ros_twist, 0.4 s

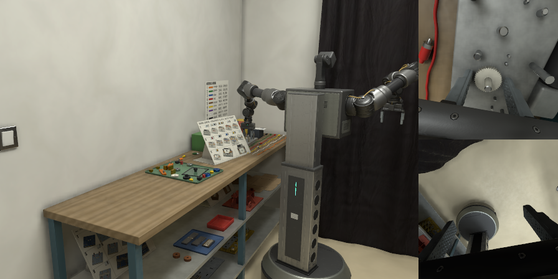R 568 -274 256, 0 0 -100, 0 -100 0, 110. L 335 731 47, 0 0 -100, -31 95 0, 51. Base. Camera -1921 -933 612, 72 67 -20, 68 -73 0

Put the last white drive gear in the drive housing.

right_twist: {linear: {x: 0.000, y: 0.000, z: 0.000}, angular: {x: 0.00, y: 0.00, z: 0.00}}
right_gripper: {position: 0.110}
left_twist: {linear: {x: -0.003, y: -0.053, z: 0.192}, angular: {x: 0.00, y: 0.00, z: -0.30}}
left_gripper: {position: 0.055}
cmd_vel: {linear: {x: 0.000, y: 0.000}, angular: {z: 0.000}}
